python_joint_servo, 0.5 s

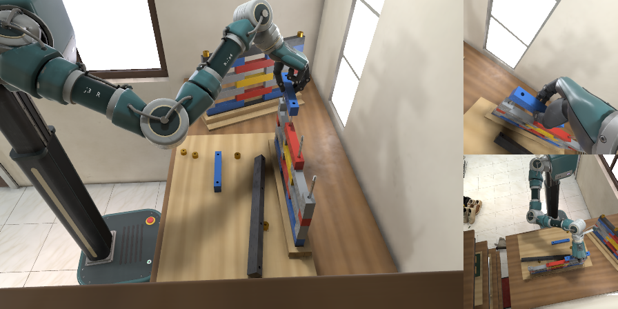R joints 63 23 -44 84 28 -92 42, 687 -111 301, 2 -3 -100, 99 -15 2, 17, tips 15 30 124, 24 61 126, 6 62 125, -10 43 56, -22 42 51. Torso joints 768. Base. Camera 417 -797 743, 11 71 -70, 99 -17 -2
arm.servo_j([1.097, 0.395, -0.768, 1.461, 0.483, -1.608, 0.740])
arm.gripper.move(0.017)
arm.move_thumb(0.015, 0.030, 0.124)
arm.move_index(0.024, 0.061, 0.126)
arm.move_middle(0.006, 0.062, 0.125)
arm.move_ring(-0.010, 0.043, 0.056)
arm.move_little(-0.022, 0.042, 0.051)
torso.move(0.768)
base.move(0.000, 0.000, 0.000)

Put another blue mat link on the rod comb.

arm.servo_j([1.128, 0.371, -0.815, 1.438, 0.440, -1.650, 0.733])
arm.gripper.move(0.002)
arm.move_thumb(0.016, 0.046, 0.119)
arm.move_index(0.022, 0.053, 0.122)
arm.move_middle(0.005, 0.055, 0.122)
arm.move_little(-0.021, 0.041, 0.052)
